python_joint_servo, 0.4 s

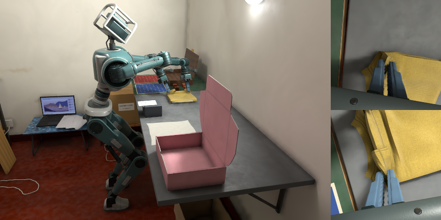R joints 101 -16 -110 83 -97 85 -80, 417 108 45, 37 -23 -90, -7 -97 22, 8. L joints 76 29 -75 77 81 -81 46, 566 107 44, 11 -24 -97, -1 -97 24, 7. Torso joints 310. Base. Camera 65 -1647 666, 17 90 -40, 98 -18 0
right.servo_j([1.760, -0.274, -1.917, 1.443, -1.688, 1.492, -1.394])
right.gripper.move(0.008)
left.servo_j([1.332, 0.499, -1.315, 1.350, 1.421, -1.412, 0.811])
left.gripper.move(0.007)
torso.move(0.310)
base.move(0.000, 0.000, 0.000)

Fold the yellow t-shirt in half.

right.servo_j([1.751, -0.277, -1.924, 1.440, -1.695, 1.485, -1.390])
right.gripper.move(0.007)
left.servo_j([1.321, 0.505, -1.315, 1.354, 1.417, -1.400, 0.809])
